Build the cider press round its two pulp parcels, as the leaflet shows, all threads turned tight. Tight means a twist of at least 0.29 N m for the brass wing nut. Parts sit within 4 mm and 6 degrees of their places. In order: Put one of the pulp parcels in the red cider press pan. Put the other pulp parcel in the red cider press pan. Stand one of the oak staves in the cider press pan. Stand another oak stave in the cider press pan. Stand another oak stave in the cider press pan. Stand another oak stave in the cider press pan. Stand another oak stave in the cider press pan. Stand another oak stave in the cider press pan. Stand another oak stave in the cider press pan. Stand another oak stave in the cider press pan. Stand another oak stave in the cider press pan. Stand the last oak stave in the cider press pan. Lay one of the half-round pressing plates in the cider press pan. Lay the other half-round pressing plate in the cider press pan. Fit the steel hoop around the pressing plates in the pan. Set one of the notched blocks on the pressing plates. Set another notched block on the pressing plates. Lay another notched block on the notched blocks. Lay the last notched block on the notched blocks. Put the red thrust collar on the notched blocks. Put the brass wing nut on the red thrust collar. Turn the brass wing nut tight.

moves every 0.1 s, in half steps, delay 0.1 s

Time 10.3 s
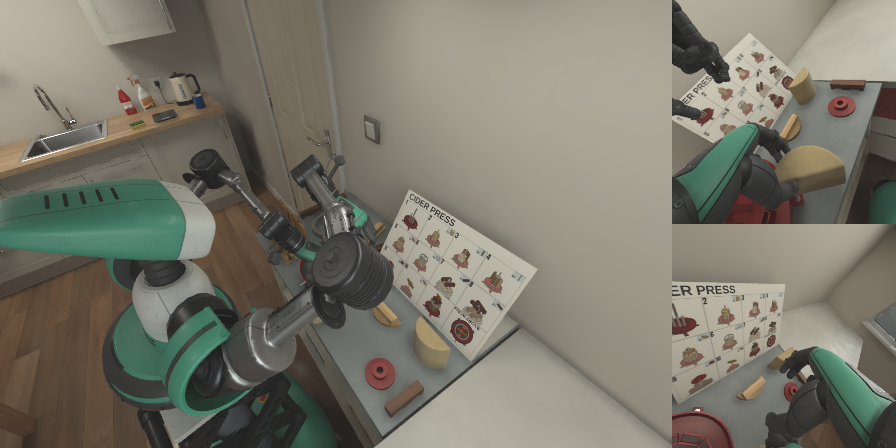C540 R499637396503600506578501438060t515510624i524585625m506585625r490540566l479539559e497586327 L471666390496599491400497509033t515478624i525427626m506433625r490458556l478459551e391606457

R533570409504580501500e502494457 L497486529503574503500
R540572410503578500500e516518456 L494488532505574504500
R543566419503578500500 L494486535505574504500
R543560429503578500500 L496488536505574504500
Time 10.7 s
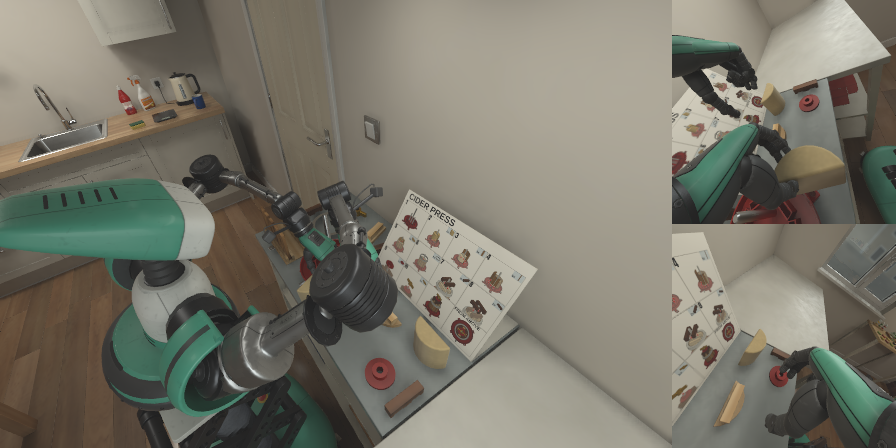C540 R506651378507600507535504406062t515509624i524586625m506585625r490540566l479539559e497584319 L469664397491600497417494556033t515478624i525427626m506433625r490458556l478459551e387612461

R541552440503578500500 L494488537503576503500
R539546449503578497500 L493488536503576503500t505471491i497518496m500512496r500499499
R543544453503578497500 L493488533505574504500
R550544456500578497500 L494488532505574504500e541506480
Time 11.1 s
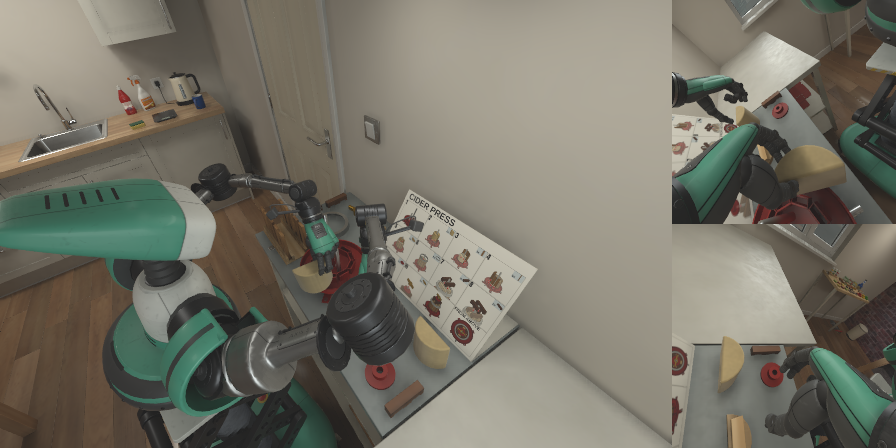C540 R514661366511599505481507402062t515509624i524586625m506585625r490540566l479539559e502592311 L469662405490599505455491589034t515479624i524427626m506433625r490457556l478459551e391620461

R557542461500578497500 L494488529505574504500e544498477
R557534473500578497500e519546484 L494490526505574504500e543496474
R554526483500576497500e518546492 L492490525506574502500e545496472
R552518492500576497500e515542497 L492488528506574502500e539494473
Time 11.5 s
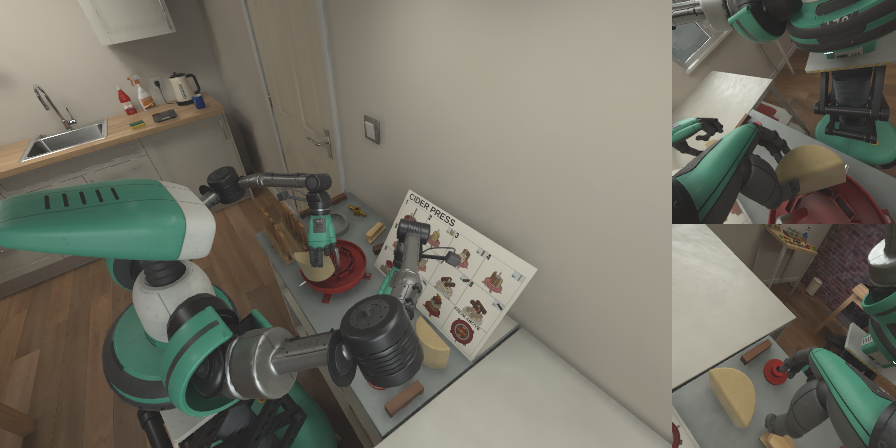C540 R526669359513599498433507426062t515508624i524586625m506585625r490540566l479539559e505599307 L467660411493599512504488599034t516479624i524427626m506433625r490457556l478459551e398621457

R545512499500568497500e513536503 L487488531507574501500e532492478
R539506504500556497500 L481486531506574500500e520484483
R525502505500536497500 L479488524504570498500e510470488
R510500503501518498500 L484492513504564498500e506460487
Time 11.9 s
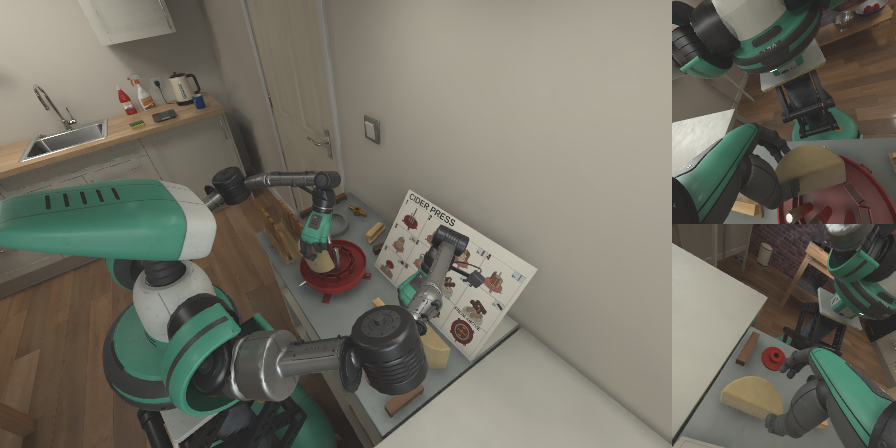C540 R535672359512599491408507462062t515508624i524586625m506585625r490540566l479539559e508606308 L465658417501599517552485584034t516479624i524427626m506433625r490457556l478459551e404619453

L498502509504546498500t502471491i498518495e511464483
L517506511503524500500e518482482
L522510514e519494484
Le509500492
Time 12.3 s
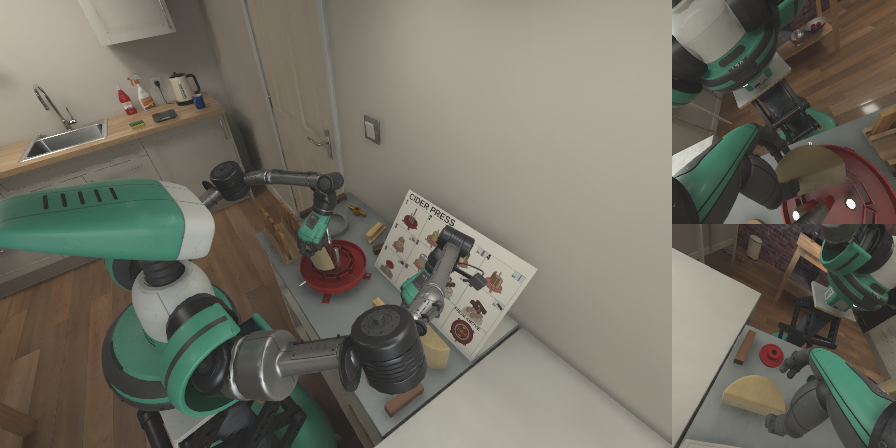C540 R535672359511599492406508467062t515508624i524586625m506585625r490540566l479539559e508607308 L466659419506598517572484567033t516479624i523427626m506433625r490457556l478459551e406613450

hold
hold
L498496499503500500500
hold
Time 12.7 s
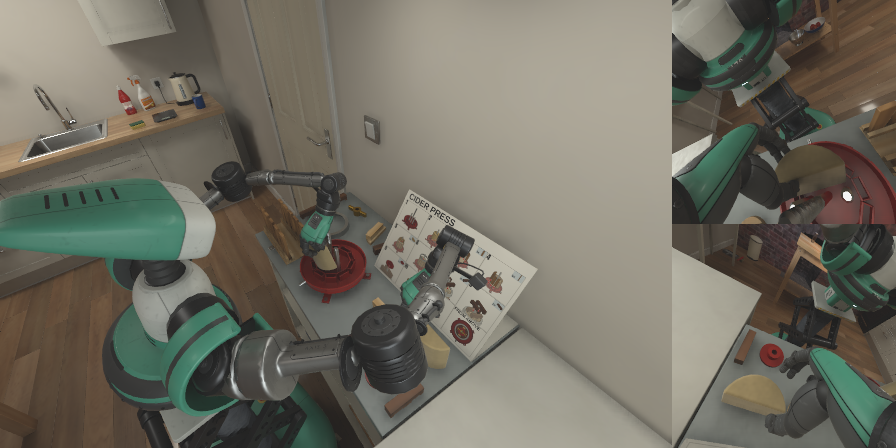C540 R535672359511599492406508466062t515508624i524586625m506585625r490540566l479539559e508607308 L467660420506598517572483567033t516479624i523427626m506433625r490457556l478459551e408613449

hold
L500498500
L499500502
L500504506500502500500
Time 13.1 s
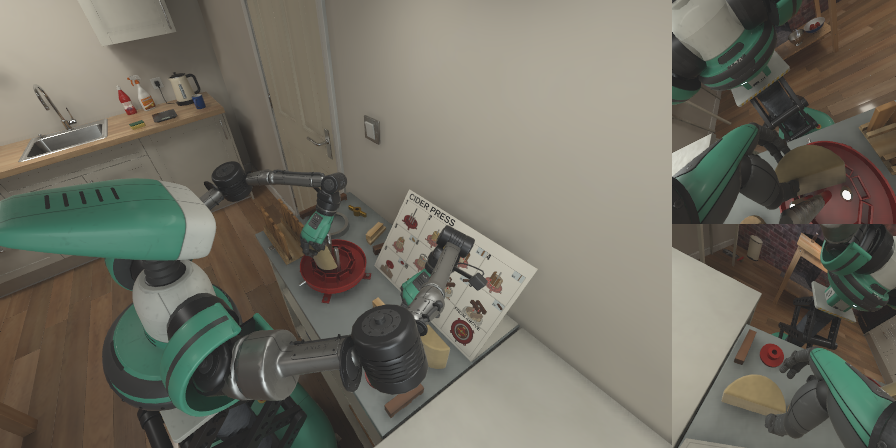C540 R535672359511599492406508466062t515508624i524586625m506585625r490540566l479539559e508607308 L467660420506598518572483567033t516479624i523427626m506433625r490457556l478459551e408613449

L501506508500504500500
L501506508
L500508506500502500500
L499508502
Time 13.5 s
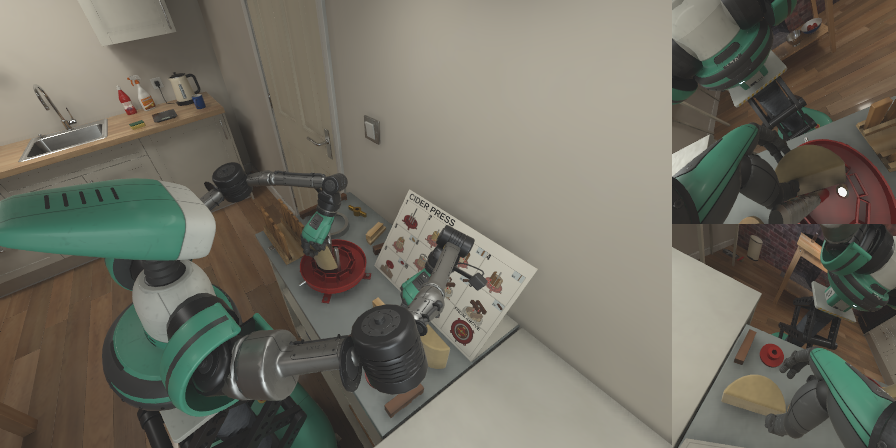C540 R535672359511599492406508466062t515508624i524586625m506585625r490540566l479539559e508607308 L468661422506598518573483566033t516479624i523427626m506433625r490457556l478459551e408614449

L498510499
L498510499501500498500
L501508498504500501500t501471491i499517495m499511496
L501506498507500504500
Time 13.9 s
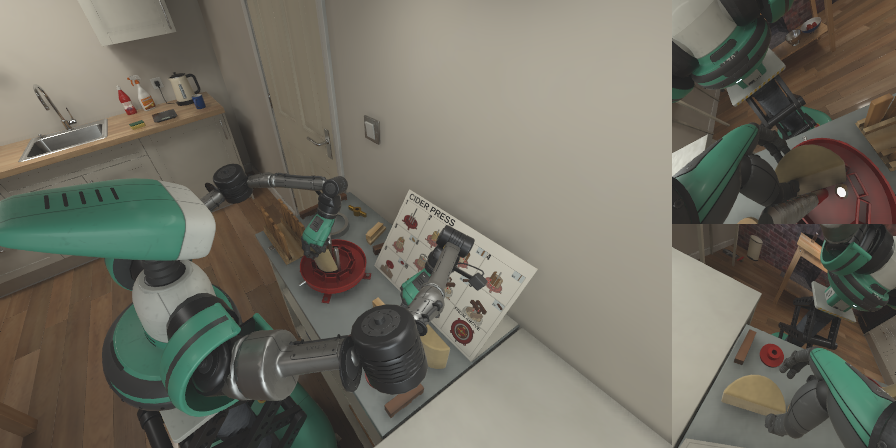C540 R535672359511599492406508466062t515508624i524586625m506585625r490540566l479539559e508607308 L467664422507598518574483566034t516479624i523427626m506433625r490457556l478459551e408616449

L506504500506500508500
L510502501504500514500e525494474
L512502502500500516500e527494471
L512504502500502513500e526496472
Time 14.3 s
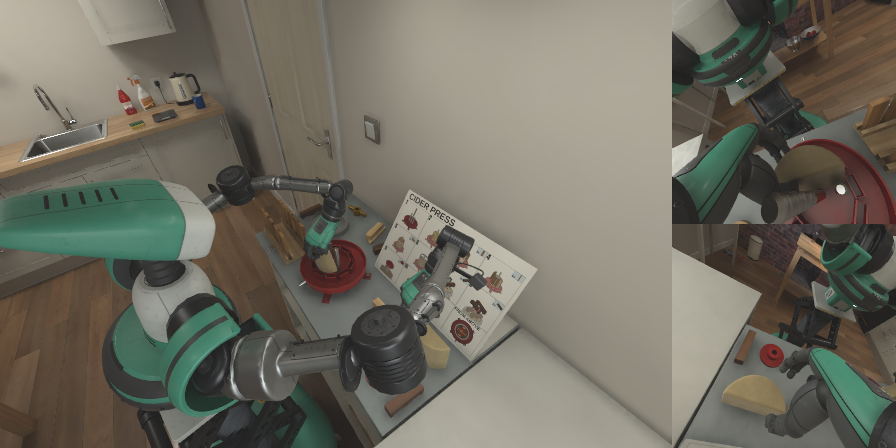C540 R535672359512599492406508466062t515508624i524586625m506585625r490540566l479539559e508607308 L469665422499598520575487565033t515479624i524427626m505433625r490457556l478459551e411616446

L512504502498502512500e522500474
L510506501498500509500e522502477
L507508501496500507500
L503510500498500506500
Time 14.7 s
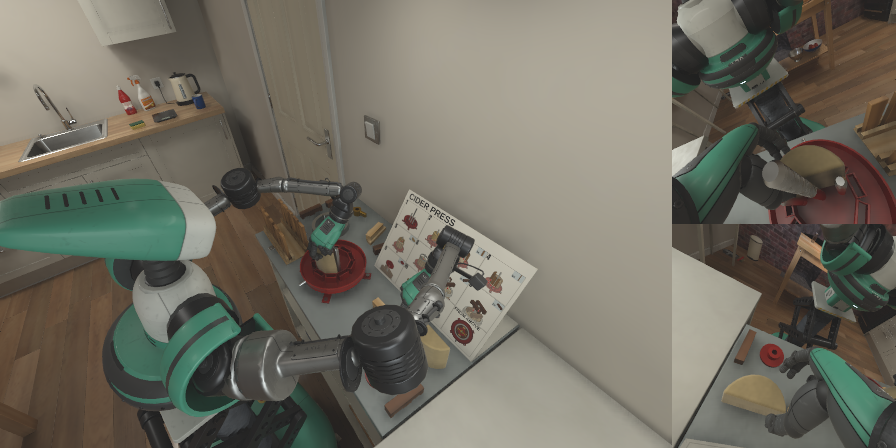C540 R535672359511599492406508466062t515508624i524586625m506585625r490540566l479539559e508607308 L471667422492598518575494566033t515479624i524427626m505433625r490457556l478459551e416616441

L502510501498502506500
L502510501
L502512501500500503500
L502514501499500502500
